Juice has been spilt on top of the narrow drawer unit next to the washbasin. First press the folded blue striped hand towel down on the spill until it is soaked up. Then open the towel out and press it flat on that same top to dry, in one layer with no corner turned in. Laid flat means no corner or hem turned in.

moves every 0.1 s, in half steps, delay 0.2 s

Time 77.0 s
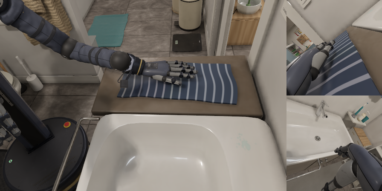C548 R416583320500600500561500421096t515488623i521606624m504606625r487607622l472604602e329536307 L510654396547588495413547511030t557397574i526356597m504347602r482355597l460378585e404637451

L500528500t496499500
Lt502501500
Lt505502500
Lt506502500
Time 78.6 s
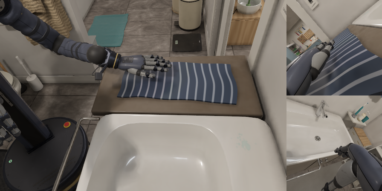C548 R416583320500600500561500421096t515488623i521606624m504606625r487607622l472604602e329536307 L488650405547588495413547511030t556396574i526356597m504346601r482355597l460377585e386639466

L461556516
L485556505
L497542499501500502500e480502499
L501528497
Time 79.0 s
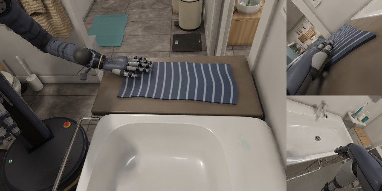C548 R416583320500600500561500421096t515488623i521606624m504606625r487607622l472604602e329536307 L471655412547588495413547511029t556396574i526356597m504346601r482355597l460377585e369639471

hold
Lt501501501
Ll501500500
L503524501t502501502
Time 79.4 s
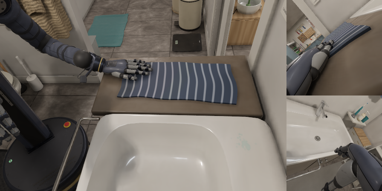C548 R416583320501600500561500421096t515488623i521606624m504606625r487607622l472604602e329537306 L470660412547588494413547510029t554395573i526356597m504346601r482355597l460377585e368639471

L503510501506500504500r500501501
L505488502505500507500i501501500m500501501
L508458504503500509500t502502501
L508430504505500513500t501500500m500500501
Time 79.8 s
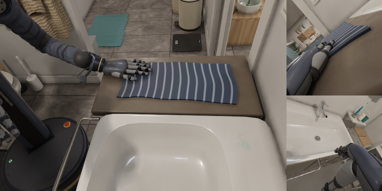C548 R416583320501600500561500421096t515488623i521606624m504606625r487607622l472604602e329537306 L470660412546588493412547510029t556396574i526356597m504346601r482354597l460377585e368639472

L506410504504500516500t500499499i500499500e568484511
L506400504502500516500e582480504
L505398502502500518500m500499499e592480494
L506402500502500518500t501500500i499500500m500498498e600478483
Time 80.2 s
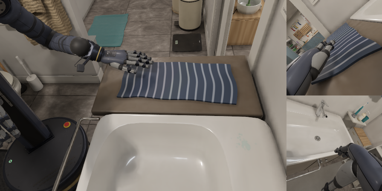C548 R416583320500600500561500421096t515488623i521606624m504606625r487607622l472604602e329536307 L470645412538593496408538511030t557397575i527357596m504346602r482355598l460377585e379636475

L506412500504502516500t501500500i500499498
L504424499503502514500
L501440497502500510500t498500500i500501500
L502458495503500508500i500501501
